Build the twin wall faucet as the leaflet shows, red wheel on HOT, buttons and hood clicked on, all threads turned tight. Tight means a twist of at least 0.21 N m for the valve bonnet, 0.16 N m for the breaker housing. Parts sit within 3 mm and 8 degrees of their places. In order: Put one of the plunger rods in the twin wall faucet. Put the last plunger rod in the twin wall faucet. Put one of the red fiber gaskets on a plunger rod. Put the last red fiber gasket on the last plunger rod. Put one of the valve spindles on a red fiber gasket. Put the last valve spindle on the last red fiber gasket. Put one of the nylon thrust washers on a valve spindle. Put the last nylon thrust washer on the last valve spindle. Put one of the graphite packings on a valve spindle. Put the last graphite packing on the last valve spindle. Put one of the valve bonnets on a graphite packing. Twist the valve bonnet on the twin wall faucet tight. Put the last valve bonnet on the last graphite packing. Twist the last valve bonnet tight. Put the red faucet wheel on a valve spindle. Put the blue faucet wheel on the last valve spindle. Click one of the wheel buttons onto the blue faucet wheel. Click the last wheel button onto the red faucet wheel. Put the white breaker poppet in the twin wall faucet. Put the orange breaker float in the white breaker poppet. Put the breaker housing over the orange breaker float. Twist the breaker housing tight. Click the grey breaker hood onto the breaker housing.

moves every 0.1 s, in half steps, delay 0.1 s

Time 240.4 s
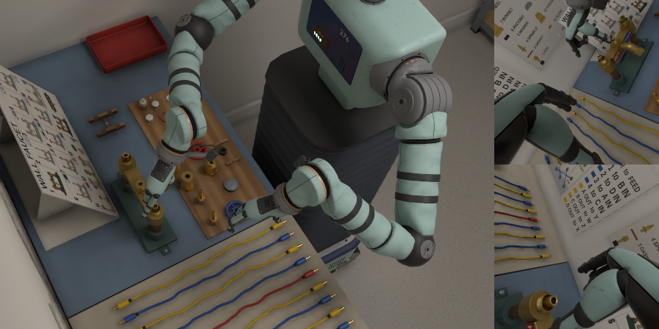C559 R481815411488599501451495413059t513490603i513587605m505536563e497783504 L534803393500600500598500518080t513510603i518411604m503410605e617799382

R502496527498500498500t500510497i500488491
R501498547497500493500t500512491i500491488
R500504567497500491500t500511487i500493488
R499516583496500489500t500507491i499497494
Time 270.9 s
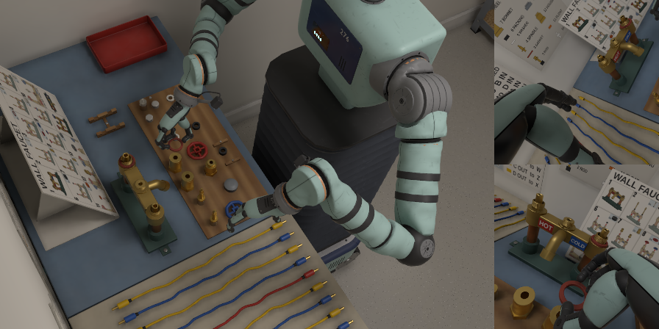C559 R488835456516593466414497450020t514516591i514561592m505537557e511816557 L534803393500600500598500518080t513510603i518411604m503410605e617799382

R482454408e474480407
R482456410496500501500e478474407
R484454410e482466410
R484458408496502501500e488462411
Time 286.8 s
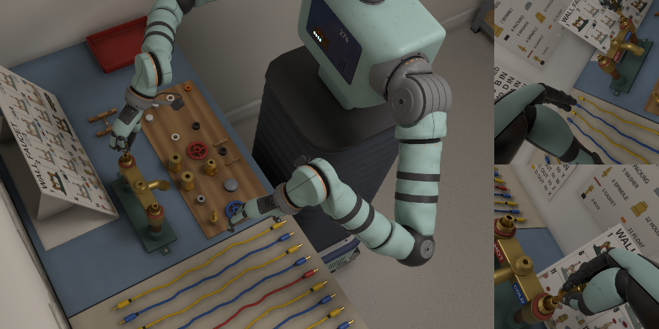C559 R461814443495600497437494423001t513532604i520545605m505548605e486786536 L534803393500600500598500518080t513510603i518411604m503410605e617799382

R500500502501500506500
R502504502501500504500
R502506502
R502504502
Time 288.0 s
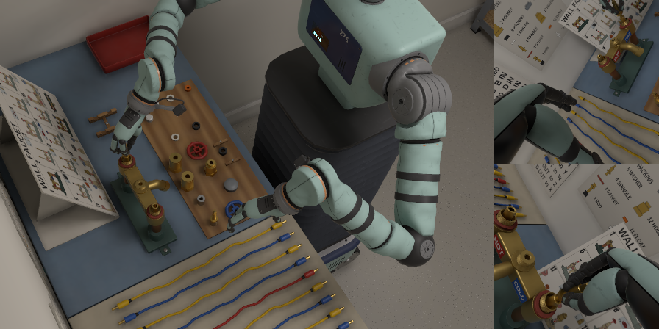C559 R461818443491600498437493423001t513532604i520545605m505548605e486788536 L534803393500600500598500518080t513510603i518411604m503410605e617799382

R502508502
hold
hold
hold
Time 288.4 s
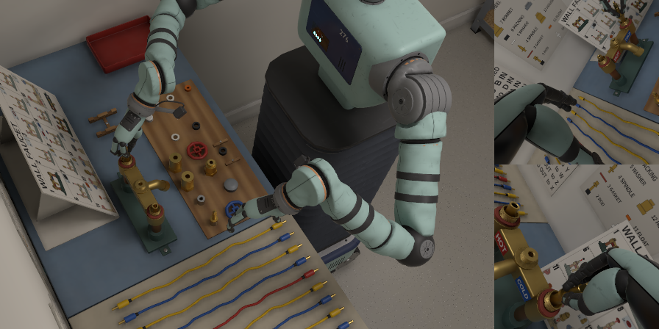C559 R461820443491600498437493423001t513532604i520545605m505548605e487789536 L534803393500600500598500518080t513510603i518411604m503410605e617799382

hold
Rt500507498i499496499m500495498
Rt500502499i500499499m500498499
Rt500499500i500501500m500501500
Rt500499500i500502500m500501500
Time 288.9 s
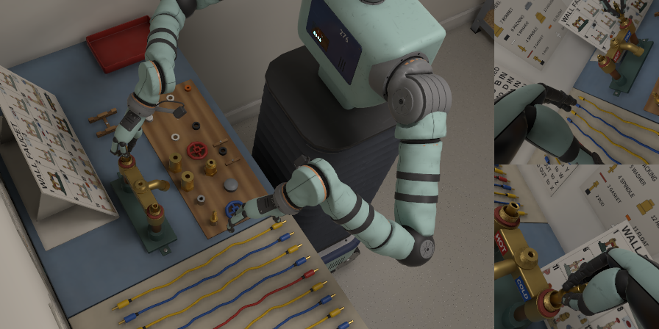C559 R461820443491600498437493423003t513531604i520545605m505548605e487789536 L534803393500600500598500518080t513510603i518411604m503410605e617799382

Rt500498500i500502500m500502500
Rt500498500i500502500m500502500
Rt500494500i500507500m500506500
Rt500489500i500513500m500511500
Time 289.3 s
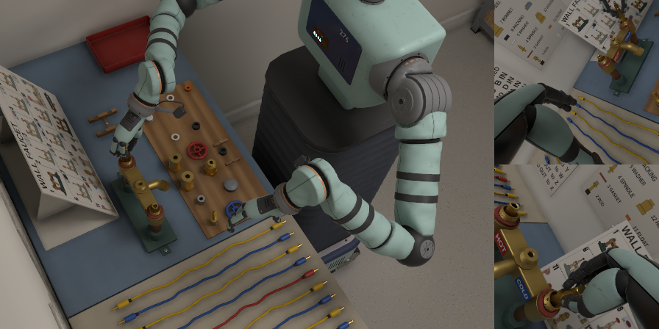C559 R461820443491600498437493423008t512529604i520548605m505551605e487789536 L534803393500600500598500518080t513510603i518411604m503410605e617799382

Rm500508500
Ri500507500
Rm501501500
hold
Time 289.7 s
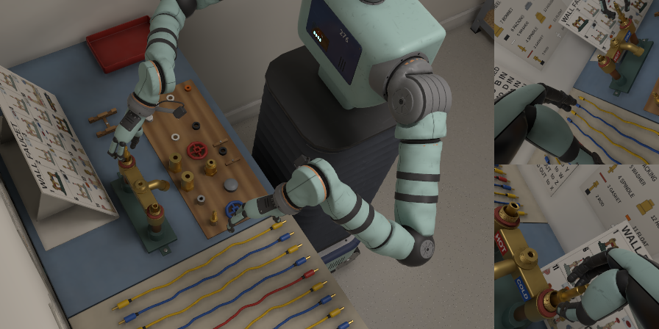C559 R461820443491600498437493423028t512519604i520560605m505560605e487789536 L534803393500600500598500518080t513510603i518411604m503410605e617799382

R500496502
R500486502
R502472502t500501500i500499500m500499500
R504452503t501506499i499497499m500497499
R508438501t500501500i500499500m500499500
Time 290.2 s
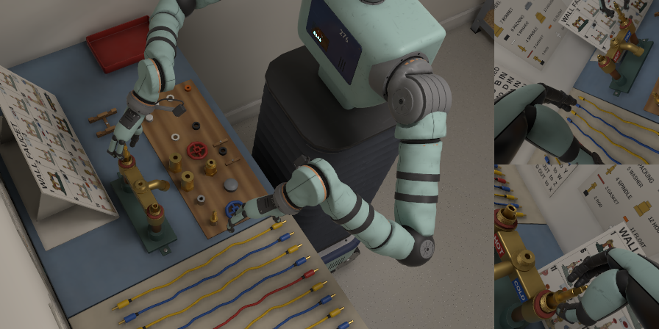C559 R461817443491600498437492423029t512519604i520560605m506560605e486787536 L534803393500600500598500518080t513510603i518411604m503410605e617799382

R539452486500496500500i500499500
R571480471500490498500
R587510463503486496500
R587532463503484496500
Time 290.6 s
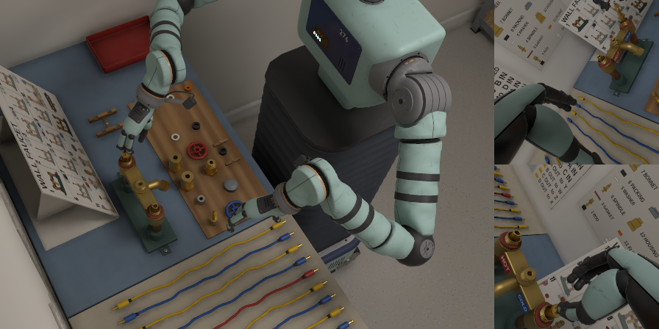C559 R469808440491600498440493421026t513520604i520558605m506559605e485784532 L534803393500600500598500518080t513510603i518411604m503410605e617799382

R585544465501482494500
R582548466501484494500
R582548466501486496500
R582548466501484496500
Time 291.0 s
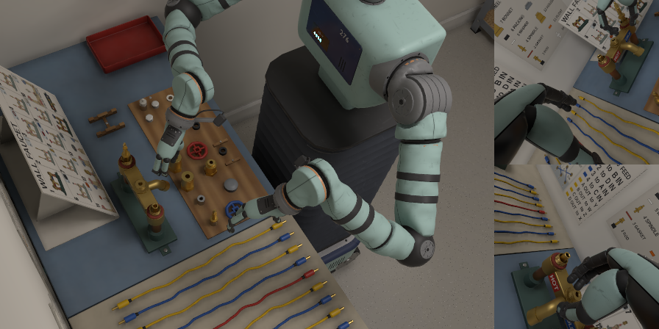C559 R488818432495600499450496414026t513520604i520558605m506559605e491790525 L534803393500600500598500518080t513510603i518411604m503410605e617799382

R580550466501484496500
R578550468501484496500
R567550474501486496500
R552546480501490496500
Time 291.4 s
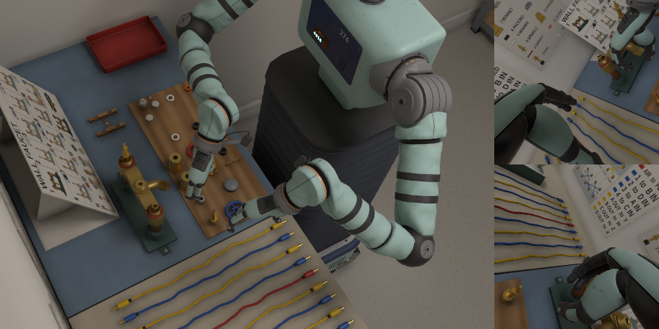C559 R506829424498600499461499408026t513520604i520558605m506559605e498796517 L534803393500600500598500518080t513510603i518411604m503410605e617799382

R532536489500492498500
R517522497
R508508501498498498500
R502500502
